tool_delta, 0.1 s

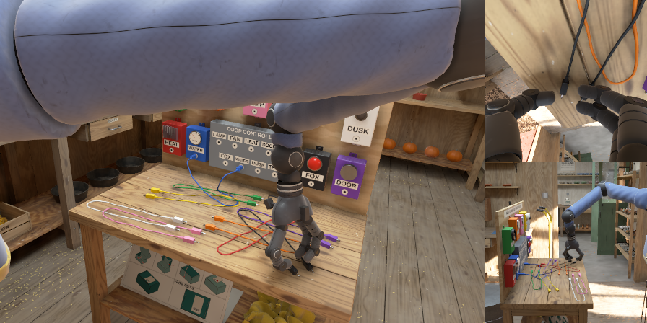R 169 516 647, 17 96 -21, 78 0 62, 35, tips 0 -29 159, 15 28 160, -15 28 160. Base. Camera 542, 3 37 93, 100 -8 0

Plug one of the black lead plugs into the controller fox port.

R503498501500500500501t500499500i500500500m500501500 B500500500
